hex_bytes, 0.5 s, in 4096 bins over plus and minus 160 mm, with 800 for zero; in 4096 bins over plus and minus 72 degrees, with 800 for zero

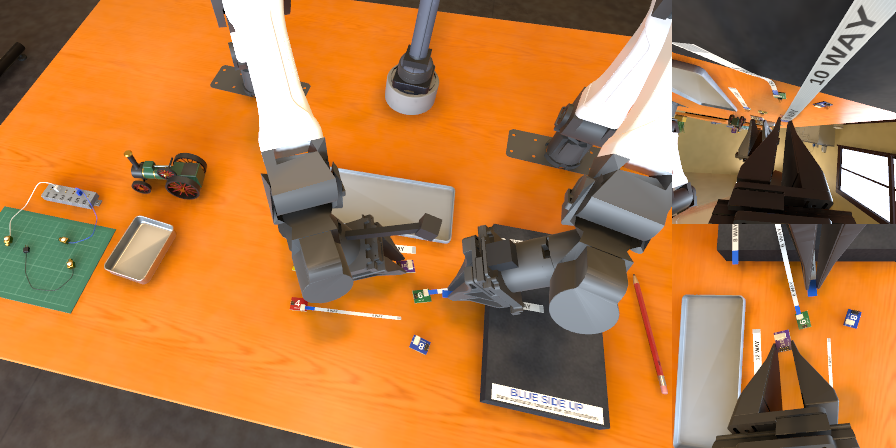R 88 570 250, 51 86 1, 3 0 -100, 19. L 165 568 205, -76 65 6, -9 0 -100, 10. Camera 620, -1 87 49, 100 1 0

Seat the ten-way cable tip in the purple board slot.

8137FE7FD800800800CEE6E25918EF7707F877AFFF
